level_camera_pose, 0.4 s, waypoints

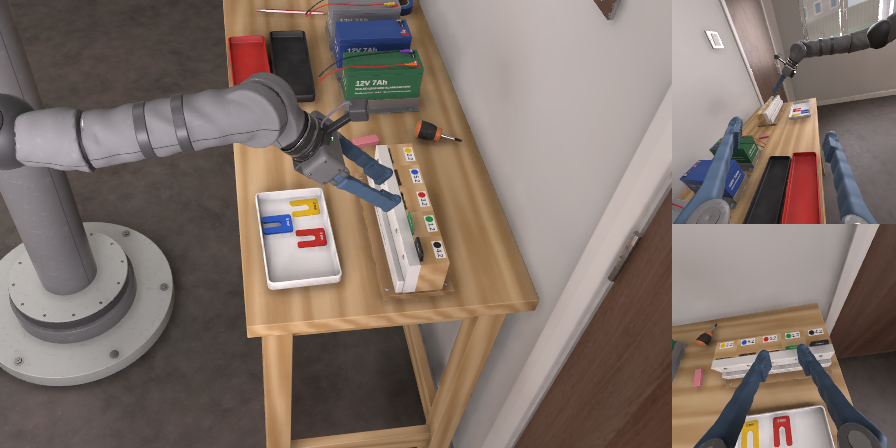R 117 761 740, 73 67 12, 16 0 -99, 42. L -148 698 1236, 39 15 -91, -86 42 -30, 124. Camera 914, 4 75 66, 100 -6 0
R529690435573567512516500401042 L463674559539515409414542470124

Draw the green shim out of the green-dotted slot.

R541694433582556512515500401042
